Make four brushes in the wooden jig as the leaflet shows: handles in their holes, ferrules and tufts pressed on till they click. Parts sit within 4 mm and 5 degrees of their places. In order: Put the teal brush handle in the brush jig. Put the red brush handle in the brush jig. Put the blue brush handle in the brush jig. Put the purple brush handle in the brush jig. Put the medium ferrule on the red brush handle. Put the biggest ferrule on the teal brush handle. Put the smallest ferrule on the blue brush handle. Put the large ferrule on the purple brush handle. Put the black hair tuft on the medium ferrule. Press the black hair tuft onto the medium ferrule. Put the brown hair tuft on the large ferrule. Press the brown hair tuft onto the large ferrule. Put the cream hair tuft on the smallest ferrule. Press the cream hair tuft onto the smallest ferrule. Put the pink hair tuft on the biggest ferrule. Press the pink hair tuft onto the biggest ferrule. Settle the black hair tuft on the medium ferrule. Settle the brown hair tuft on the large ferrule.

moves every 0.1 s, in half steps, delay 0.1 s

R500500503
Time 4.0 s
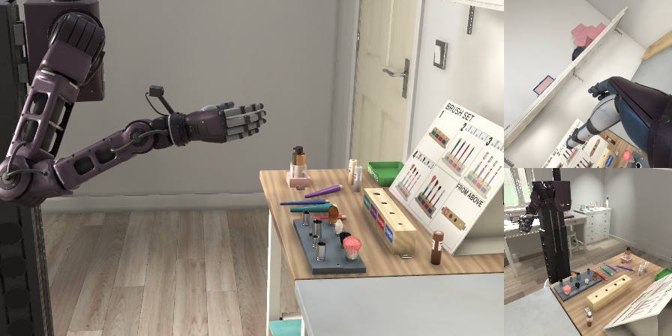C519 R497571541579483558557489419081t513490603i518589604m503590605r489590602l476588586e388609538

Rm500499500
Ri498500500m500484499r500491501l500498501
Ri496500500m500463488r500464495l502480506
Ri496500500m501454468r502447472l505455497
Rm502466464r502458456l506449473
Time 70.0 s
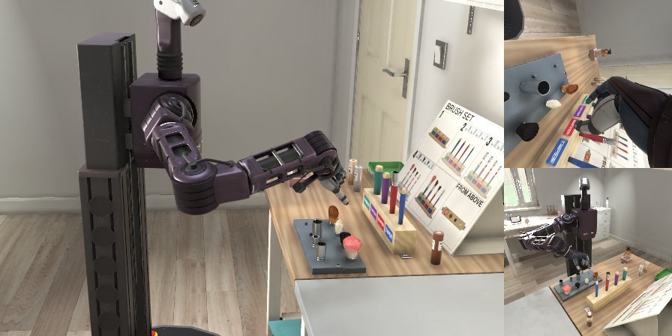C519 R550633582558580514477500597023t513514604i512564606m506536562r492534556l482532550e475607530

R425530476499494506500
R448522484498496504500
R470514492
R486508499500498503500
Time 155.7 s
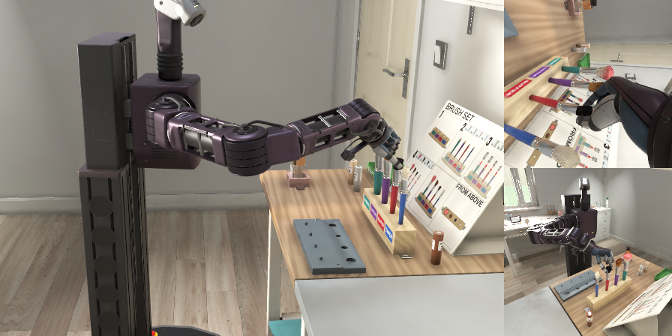C519 R586615593571571504494500600009t513523605i513551606m505536560r491534553l482533548e499592541

hold
Rm500500497r500500498l500500498
hold
hold
Rt500504499i500495499
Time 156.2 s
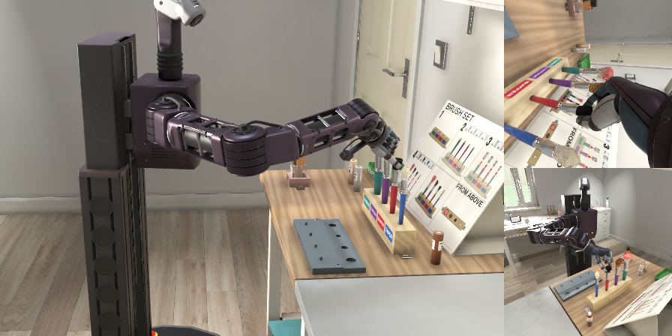C519 R585615593571571504494500600008t513523605i513551606m505537556r492534551l482533546e498592541

Rt501500500i500499500m500500501r500500501l500500501
Rt500498500i500502500
Rt500496500i500504500
Rt500493500i500510499m500500502r500500501
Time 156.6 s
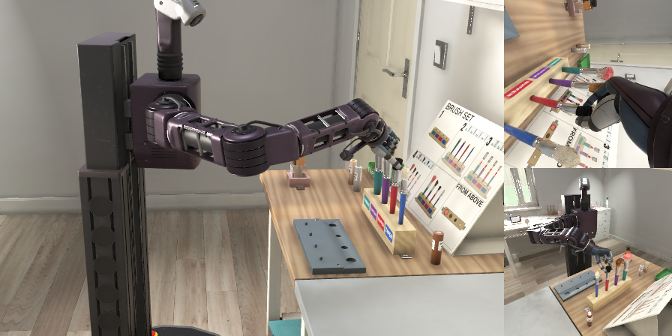C519 R585615593571571504494500600011t513521605i513553606m505537557r492534551l482533546e498592541

Rt500496500i500507499r500500502l500500501
Rt500501500i500504499m500500502l501499502
Ri500500499m500500502r500500502l501499502
R491496502t499500500i500501500m500500503r500500502l500500501
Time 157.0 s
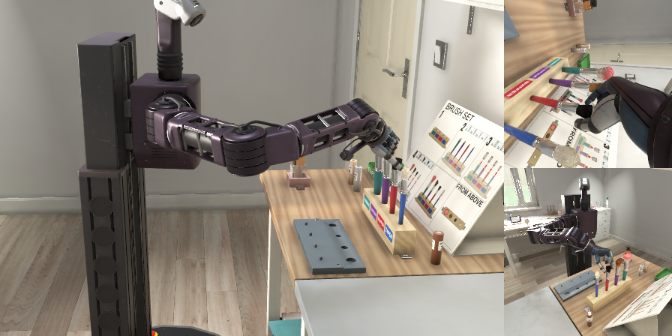C519 R585615593571571504494500600018t513518605i513560605m505536559r492534553l482533548e498592541

R483488501l500500501
R467478504500504500500t500488499i500511500r500500501l500500501
R451466513500508503500t500485500i500515500
R435458528501514504500i500512500
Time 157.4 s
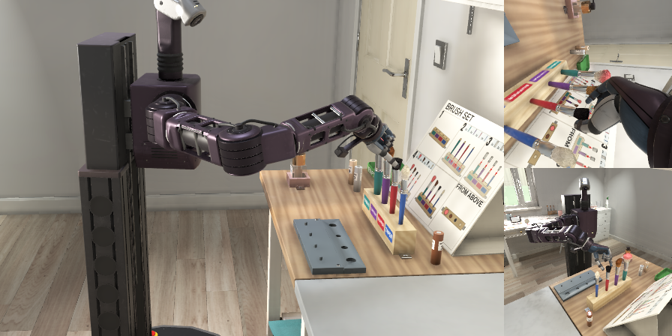C519 R581612593571571503496500600027t513512605i513567605m505536562r492534555l482532549e496591540

R423452546501524507500t500494500e469460484
R420452554501530510500e473452489
R424454556501530510500
R439464546502524509500
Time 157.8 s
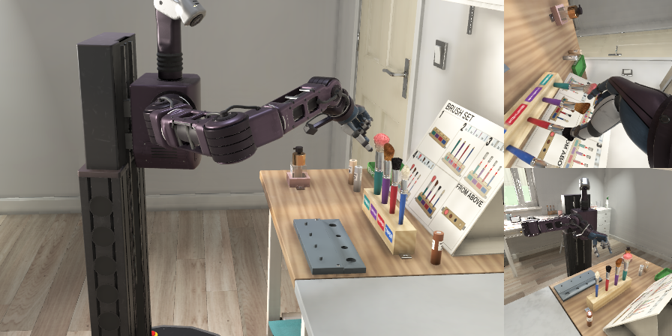C519 R567604601567574492511500599040t513503605i513575605m505536562r492534555l482532550e491584537

R456474534501518507500
R473484520501510504500
R486492512
hold
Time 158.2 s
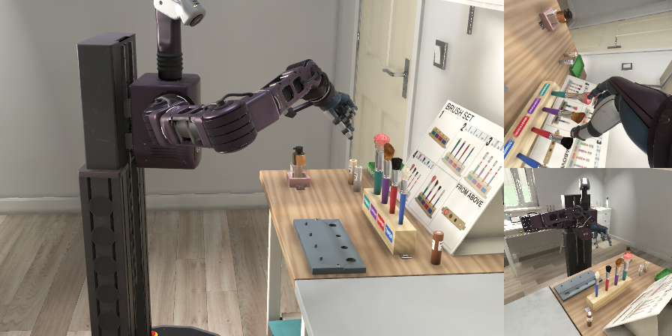C519 R559599606563576486522500598040t513503605i513575605m505536562r492534555l482532550e490579537

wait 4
R500500503
hold
hold
R504502502499496498500t500504500i500495500
R510504502499490496500
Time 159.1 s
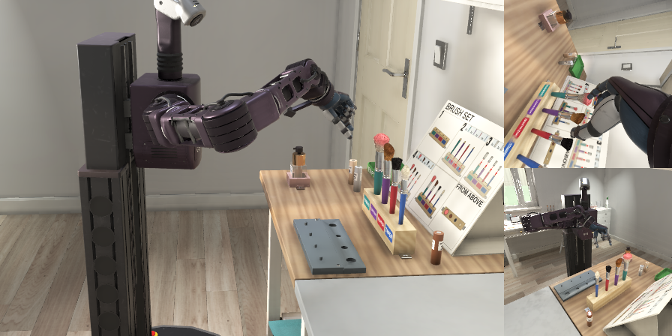C519 R559599606563576486521500598040t513503605i513575605m505536562r492534555l482532550e490579537

R519508505499478493500t500504500i500495500
R529512504498470488500t500503500i500495500
R546520506500466487500t500503500
R558524507500470487500t500503500i500498500
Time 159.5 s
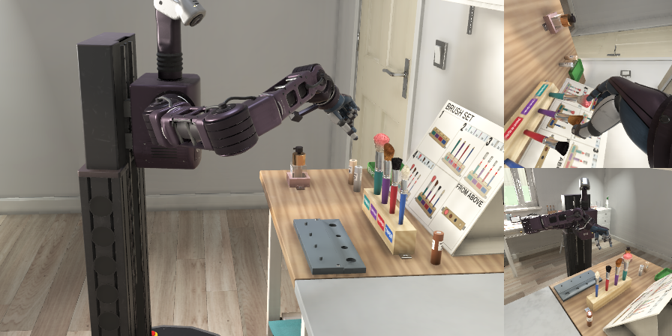C519 R564601607568573495507500600032t513508605i513568605m505536562r492534555l482532550e492582538

R556522508501480492500t500501500i500498500
R543516508499490496500t500505500i500494500m500500499r500500499l500501499
R525510505t500502500i500498500m500500501r500500501l501500500
Ri500502500m500500501r500500501l500500501
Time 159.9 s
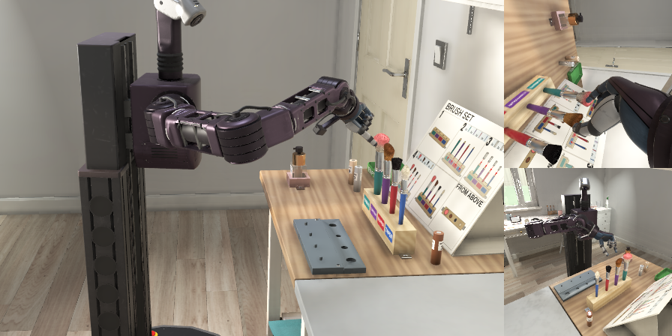C519 R573605608571570504495500600028t513511605i513565605m505537562r492534555l482533549e497585540

R501500502
hold
hold
R507506502500494500500
